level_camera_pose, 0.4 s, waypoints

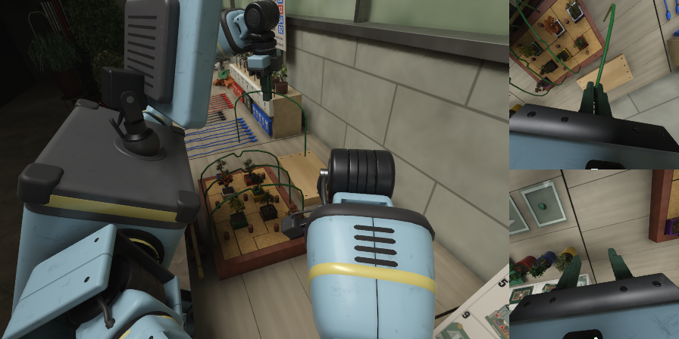R 114 409 267, 0 100 0, -29 0 96, 51. L 18 262 777, 2 100 1, 49 -1 87, 4. Base. Camera 601, -4 56 83, 100 8 0
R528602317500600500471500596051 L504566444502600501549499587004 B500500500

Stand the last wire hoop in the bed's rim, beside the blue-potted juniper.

L481568440501600500513500599000
